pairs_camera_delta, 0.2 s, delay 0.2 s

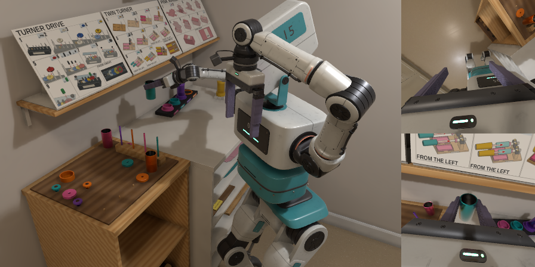R -249 -238 1687, -82 13 56, 46 -43 78, 49. L 118 -31 999, 0 88 48, -42 -44 80, 128. Base. Camera 876, 0 -88 -48

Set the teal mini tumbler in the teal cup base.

R: position x=+42 y=-44 z=+81 rotation rx=+3.7 ry=+12.0 rz=+12.2 grip=-11 | L: position x=+0 y=+0 z=+0 | base forward=+0 left=+0 turn_left=+0.0
